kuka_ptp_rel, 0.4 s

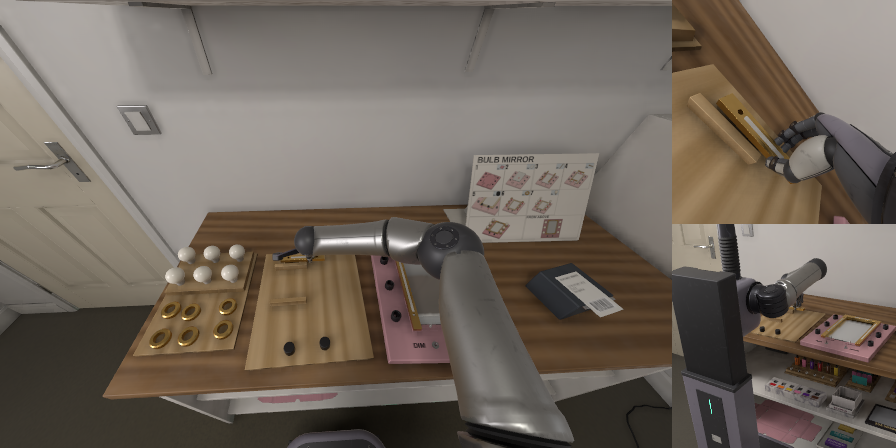R joints 102 11 60 82 -115 -53 85, 587 54 42, 0 0 -100, 100 2 0, 15, tips 13 26 104, 19 53 105, 5 53 105, -8 34 50. Torso joints 702. Base. Head -3 43. Camera 134 -5 601, 73 -4 -68, -5 -100 0

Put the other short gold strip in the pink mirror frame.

PTP_REL {A1 0.16, A2 -0.03, A3 0.03, A4 0.19, A5 0.08, A6 -0.13, A7 0.10}
GRIP(1.1)
SET_thumb({thumb_x -1.3, thumb_y -7.0, thumb_z 2.9})
SET_index({index_x 1.2, index_y 3.6, index_z 1.0})
SET_middle({middle_x 0.0, middle_y 3.8, middle_z 1.5})
SET_ring({ring_x 0.0, ring_y 1.0, ring_z -1.2})
